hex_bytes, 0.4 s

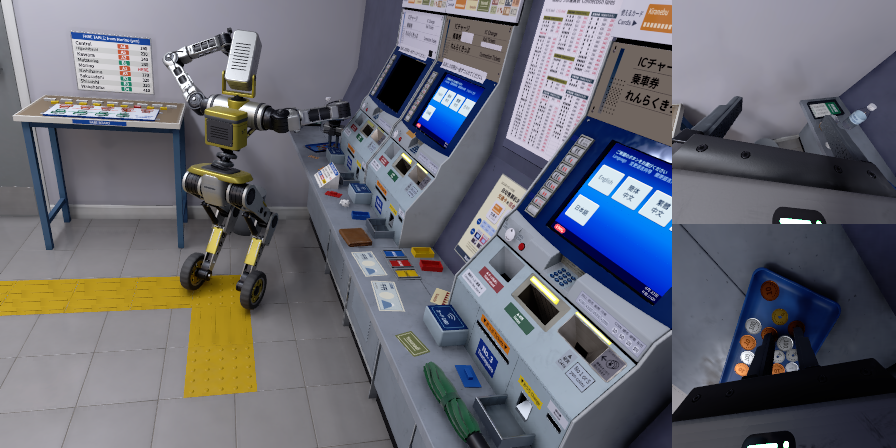R 70 760 2540, 5 98 19, 96 0 -27, 28. L -501 355 2674, 15 42 89, 99 0 -17, 110. Base. Camera 778, 5 44 89, 99 -11 0

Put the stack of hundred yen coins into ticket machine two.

7AC7FF7EE7FB56C801BF7800800800800800800000800800800
